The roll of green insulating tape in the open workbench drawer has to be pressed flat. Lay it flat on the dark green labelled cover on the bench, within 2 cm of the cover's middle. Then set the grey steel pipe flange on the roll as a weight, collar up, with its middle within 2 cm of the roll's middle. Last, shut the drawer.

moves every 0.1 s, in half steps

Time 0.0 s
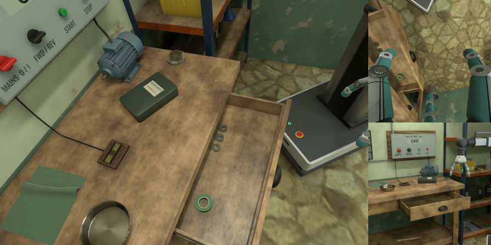C554 R595624335500600500537500407142t500418647i571541647m429541647e606562357

hold
R494500498498504500500t500504500i497498500m503498500
R484500492494512502500t500507500i494497500m506497500
R468500487490524504500t500510500i491495500m509495500
R456498483486534504500t500510500i491495500m509495500
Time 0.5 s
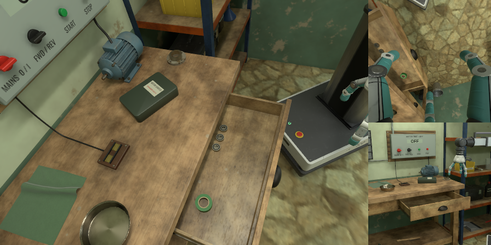C554 R590624333498600495525496403130t500427647i563537647m437537647e604562358

R441496480482544506500t500509500i491495500m509495500
R431494478478550507500t500507500i491495500m509495500
R425492476478554505500t500505500i491495500m509495500
R423490478476554505500t500505500i491495500m509495500
R421488480474554503500t500506500i492495500m508495500
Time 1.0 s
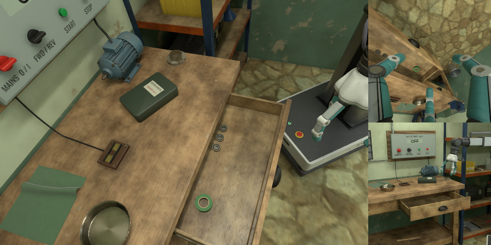C554 R571622327487597479480477405103t500437647i550529647m450529647e594562360

R422486484474552503500t500507500i497498500m503498500
R420484486474552501500t500508500i497498500m503498500
R420484486472552501500t500499500i496497500m504497500
R420480490470552499500t500509500i482489498m518489498
R420478492470552499500t500499500i499500500m501500500
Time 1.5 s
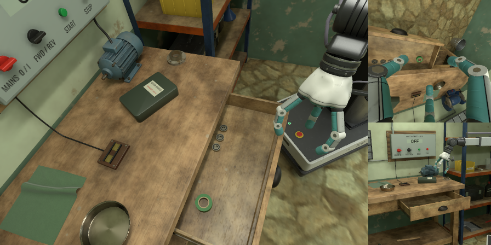C554 R550618323473590465440456434080t500446647i539522647m461522647e582562364

R418478496468550497500t500503500i503502500m497502500
R418476498468548497500t500501499i508505500m492505500
R418474502466548495500t500502500
R418472504464548495500t500501500
R418470506464548495500
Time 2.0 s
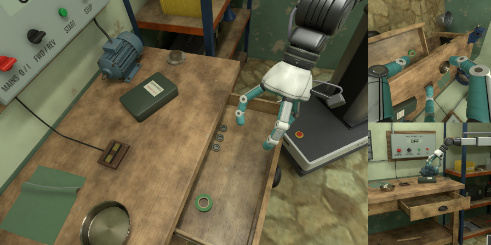C554 R527611323459579454418446482089t500447647i545526646m455526646e571562369

R418468508464546495500
R418466512462544493500
R416464516460542493500
R424466518462538493500
R436470516466532495500
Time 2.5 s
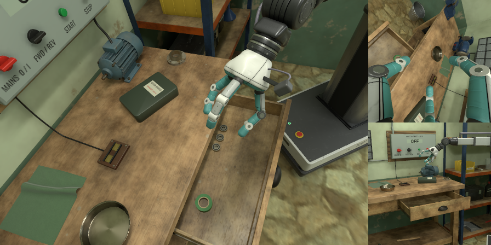C554 R506602327444564448417454532089t500447647i545526646m455526646e559562375

R452476513474524497500
R466482511482518498500
R480490507490510498500
hold
R500498500
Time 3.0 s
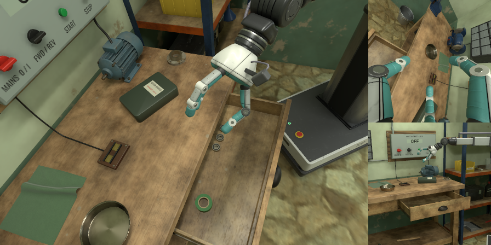C554 R499599329439559447421460546089t500447647i545526646m455526646e555562378

hold
R500498500500500500500
R500502500
R500508500e500508500
R500514500e502516500
R500522500e502524500
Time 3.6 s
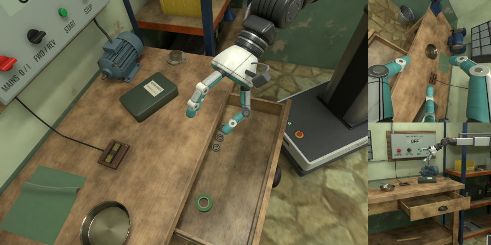C554 R500600329439559447421460546089t500447647i545526646m455526646e555564378

R500530500e500530500
R500538500e500538500
R500544500e500542500
R500550500e500544498
R500556500e498546498
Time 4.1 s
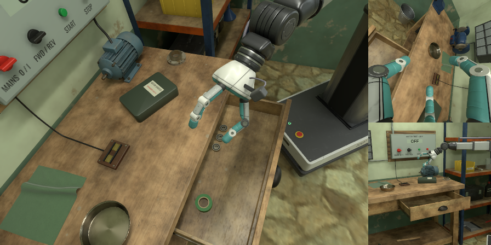C554 R500610329439559447421460546089t500447647i545526646m455526646e555574378

R500556500e498546498
R500552500e498544498
R500552500e500544500
R500550500e500544500
R500552500e500544500
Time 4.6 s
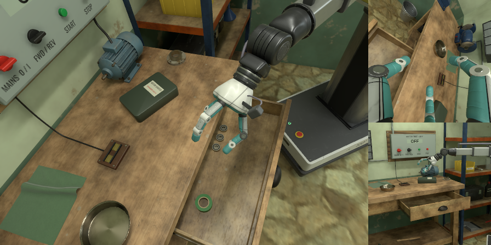C554 R500624329440560447420460545089t500447647i545526646m455526646e555586377

R500552500e500544500
R500552500e500544500
R500552500e500544500
R500552502e500544500
R500552502e500544500
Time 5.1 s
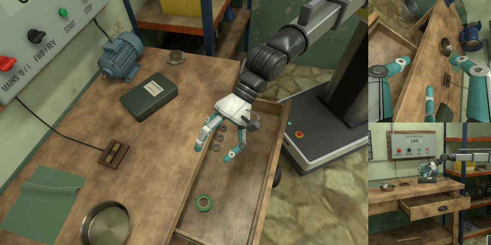C554 R500636329440561448420460545089t500447647i545526646m455526646e555599377

R500552500e500544500
R500548500e500544500
R500550500e500544500
R500550500e500544500
R500552500e500544498
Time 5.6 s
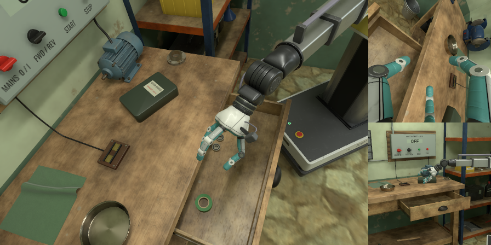C554 R500649329440560447420460545089t500447647i545526646m455526646e555611377

R500552500e500544500
R500550500e500544500
R500550500e500544500
R500552500e500544500
R500550500e500544500
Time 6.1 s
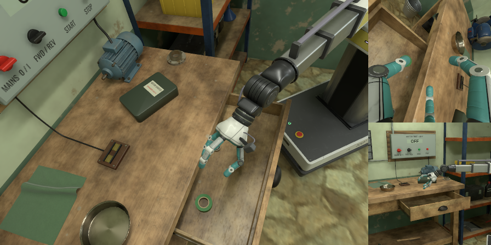C554 R500661329440560447420460545089t500447647i545526646m455526646e555624377

R500550500e500544500
R500550500e500544500
R500552500e500544500
R500552500e500544500
R500552500e500544500
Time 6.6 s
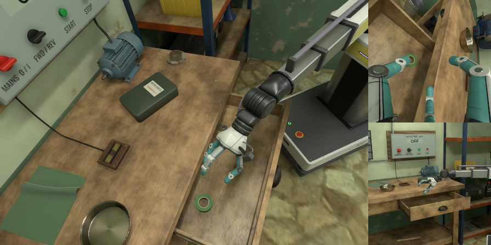C554 R500674329440560447420460545089t500447647i545526646m455526646e555636377

R500550500e500544500
R500548500e502544502
R500542500e502544502
R500536500e504542504
R500528502e502530502
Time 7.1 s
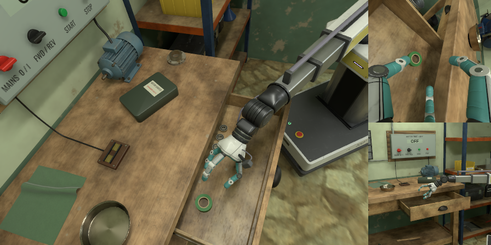C554 R500685329439559447421460546089t500447647i545526646m455526646e555649378

R500518500e502520502
R500510500e500510500
hold
hold
hold
R500502500
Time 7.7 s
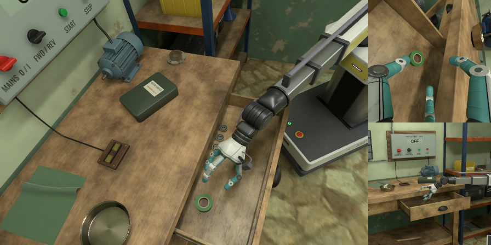C554 R500688329439559447421460546089t500447647i545526646m455526646e555651378

R500512500e500514500
R500530500e500530500
R500548500e500542500
R500556500e498546498
R500556500e498546498
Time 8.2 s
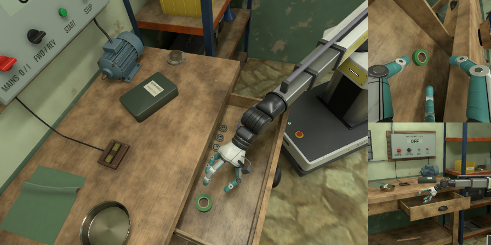C554 R500696329440560447420460546089t500447647i545526646m455526646e555659377

R500554500e498546498
R500544500e502544502
R500530500e504536504
hold
hold
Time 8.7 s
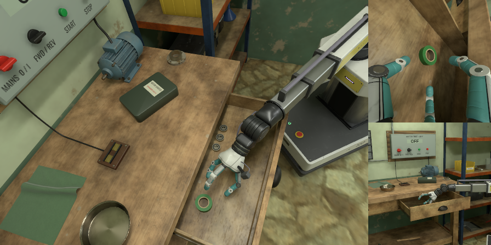C554 R500705329439559447421460546089t500447647i545526646m455526646e555669378

hold
hold
hold
R500500498
R500502494
R500506492502500498500
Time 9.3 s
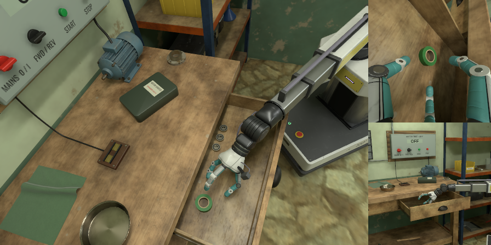C554 R500705328439559447421460546089t500447647i545526646m455526646e555669377

R500506490
R500506490502500498500
R500506490502500498500
R496506490502500498500
R494506492502500498500
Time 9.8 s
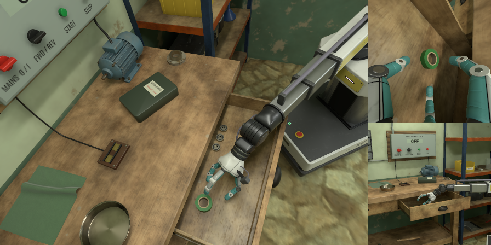C554 R499707325441562448420461545089t500447647i545526646m455526646e554669374

R492506494502500498500
R492506494502500498500
R492506492502500498500
R492506492502500498500
R492506494502500498500
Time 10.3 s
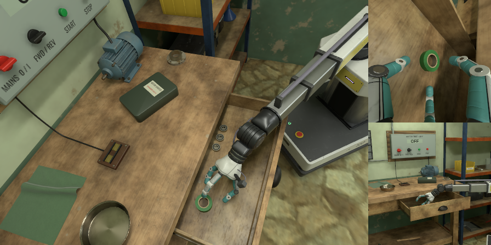C554 R497709324442564450419462544089t500447647i545526646m455526646e551669371

R492504494502500498500
R492504492502500498500
R492504492502500498500
R492504492502500498500
R492504494
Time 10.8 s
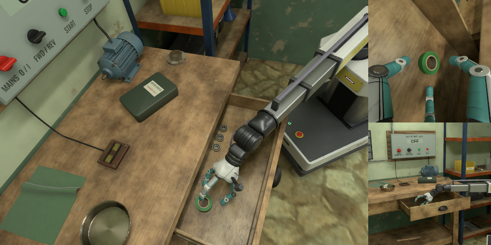C554 R495710322444566451418462543089t500447647i545526646m455526646e548669369

R492502492
R490502492
R490502492500500498500
R492502492
R492500492
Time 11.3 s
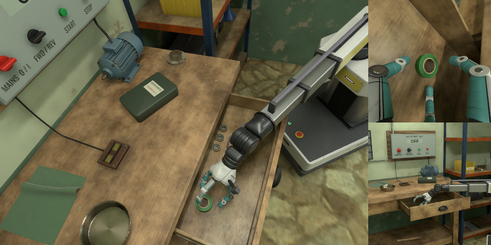C554 R492710320444567451418463543089t500447647i545526646m455526646e545669366

R492500492
R492502492
R492502492502500500500
R492502492
R490500492
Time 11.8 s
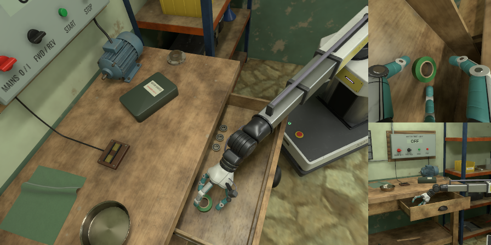C554 R490711318445568452418463543089t500447647i545526646m455526646e543669364

R490500492
R492500492
R492502492
R492502492500500498500
R492502494502500498500
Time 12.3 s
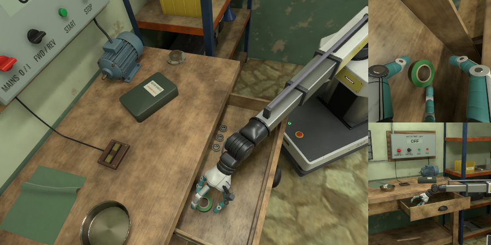C554 R488711316445568452417464543089t500447647i545526646m455526646e540669362

R492504494502500498500
R494508494504500496500
R494508494504500496500
R500500500500500500500
R500498502t500499500m499500500
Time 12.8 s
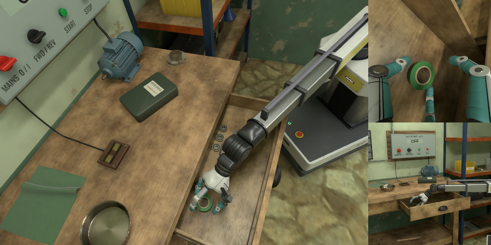C554 R487712315446570452417465542088t500448647i545526646m455527646e538669360

hold
Rt500498500
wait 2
Rt500500499i499499500m501499500
Rt500504500i496498500m504498500
Rt500508500i493496500m507496500
Rt500511500i491495500m510495500
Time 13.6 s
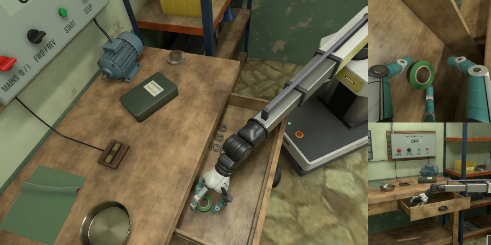C554 R487712315446570453417464542080t500452647i541524646m458524646e538669360

Rt500512500i490494500m510494500
Rt500512500i490494500m510494500
Rt500501500i490494500m499500500
Rt500504499i496497499m506495499
Rt500510497i490494497m515489496
